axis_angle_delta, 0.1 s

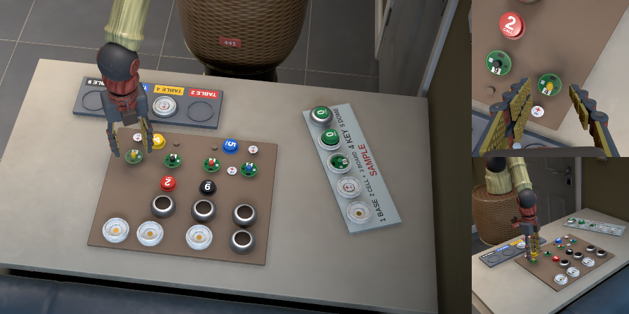R 632 -151 65, 0 1 -100, 51 -86 -1, 57. Base. Camera 1612 243 1426, -59 -9 -80, -18 98 2

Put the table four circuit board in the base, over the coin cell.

position: 0.0 0.0 -0.9; rotation: -0.56 -0.76 0.33 0.1; gripper: 3.0
base: 0.0 0.0 0.0
